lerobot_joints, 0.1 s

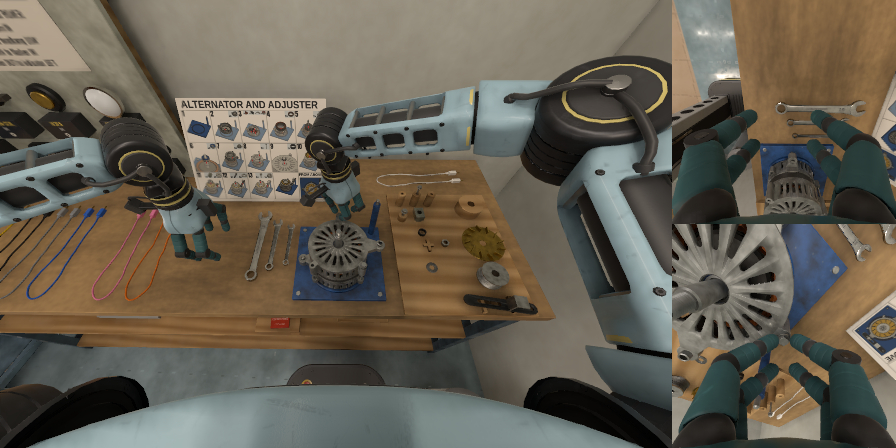R joints 107 8 -115 85 -79 75 -146, 490 -18 132, 11 -14 -98, 79 61 0, 11, tips 18 -13 131, 19 14 131, -19 13 131, -19 -14 131. L joints 108 73 -108 128 -86 86 54, 379 260 164, 1 0 -100, 100 0 1, 55, tips 19 35 132, 19 -36 131, -19 -35 131, -19 35 131. Torso joints 740. Base. Head 0 54. Camera 127 2 578, 58 0 -81, 0 -100 0
{"right_j1.pos": 106.9, "right_j2.pos": 8.2, "right_j3.pos": -115.2, "right_j4.pos": 84.9, "right_j5.pos": -79.2, "right_j6.pos": 75.4, "right_j7.pos": -145.6, "right_grip.pos": 9, "right_thumb_x.pos": 18.4, "right_thumb_y.pos": -12.8, "right_thumb_z.pos": 131.3, "right_index_x.pos": 18.6, "right_index_y.pos": 14.0, "right_index_z.pos": 130.6, "right_middle_x.pos": -18.6, "right_middle_y.pos": 13.0, "right_middle_z.pos": 131.1, "right_ring_x.pos": -18.6, "right_ring_y.pos": -13.8, "right_ring_z.pos": 130.7, "left_j1.pos": 108.2, "left_j2.pos": 72.6, "left_j3.pos": -107.7, "left_j4.pos": 128.0, "left_j5.pos": -86.3, "left_j6.pos": 86.2, "left_j7.pos": 54.3, "left_grip.pos": 49, "left_thumb_x.pos": 18.7, "left_thumb_y.pos": 35.5, "left_thumb_z.pos": 131.5, "left_index_x.pos": 18.6, "left_index_y.pos": -35.6, "left_index_z.pos": 131.3, "left_middle_x.pos": -18.6, "left_middle_y.pos": -35.2, "left_middle_z.pos": 131.1, "left_ring_x.pos": -18.6, "left_ring_y.pos": 34.6, "left_ring_z.pos": 131.1, "t1.pos": 740.1, "forward.pos": 0.0, "left.pos": 0.0, "turn_left.pos": 0.0, "pan.pos": 0.1, "tilt.pos": 54.4}

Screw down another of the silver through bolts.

{"right_j1.pos": 106.8, "right_j2.pos": 8.1, "right_j3.pos": -115.2, "right_j4.pos": 84.7, "right_j5.pos": -79.2, "right_j6.pos": 75.4, "right_j7.pos": -145.7, "right_grip.pos": 3, "right_thumb_x.pos": 18.4, "right_thumb_y.pos": -9.7, "right_thumb_z.pos": 131.2, "right_index_x.pos": 18.6, "right_index_y.pos": 10.1, "right_index_z.pos": 131.1, "right_middle_x.pos": -18.6, "right_middle_y.pos": 8.1, "right_middle_z.pos": 131.1, "right_ring_x.pos": -18.6, "right_ring_y.pos": -9.9, "right_ring_z.pos": 131.2, "left_j1.pos": 108.2, "left_j2.pos": 72.5, "left_j3.pos": -107.7, "left_j4.pos": 128.0, "left_j5.pos": -86.3, "left_j6.pos": 86.2, "left_j7.pos": 54.2, "left_grip.pos": 49, "left_thumb_x.pos": 18.7, "left_thumb_y.pos": 36.1, "left_thumb_z.pos": 131.4, "left_index_x.pos": 18.6, "left_index_y.pos": -35.5, "left_index_z.pos": 131.4, "left_middle_x.pos": -18.6, "left_middle_y.pos": -35.1, "left_middle_z.pos": 131.3, "left_ring_x.pos": -18.6, "left_ring_y.pos": 34.3, "left_ring_z.pos": 131.2, "t1.pos": 740.1, "forward.pos": -0.1, "left.pos": 0.1, "turn_left.pos": 0.0, "pan.pos": 0.0, "tilt.pos": 54.4}
